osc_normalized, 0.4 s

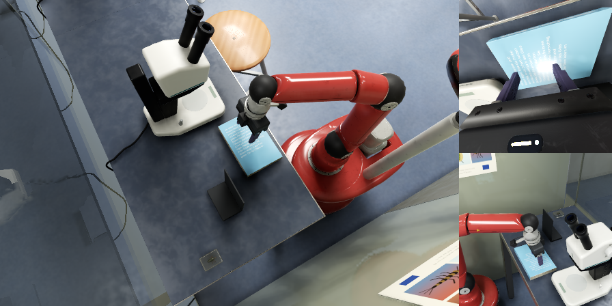R 410 -159 54, 17 0 -98, 0 100 0, 67. Camera 648 154 952, -16 -29 -95, -88 48 0

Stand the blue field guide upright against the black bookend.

[0.038, 0.146, -0.102, 0.000, 0.000, 0.000, -0.28]
